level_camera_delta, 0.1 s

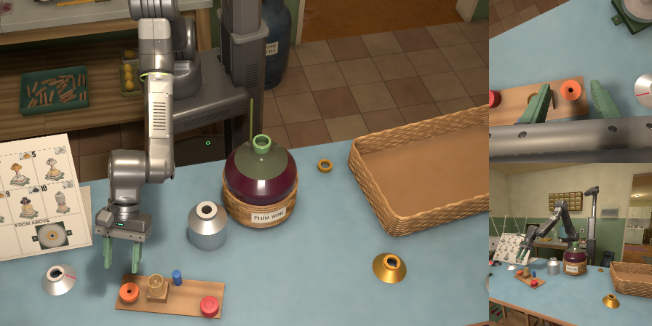R -264 1087 584, -10 83 -55, -98 0 18, 52. Base. Camera 1230, 0 78 62, 100 -1 0

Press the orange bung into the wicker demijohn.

R501511499
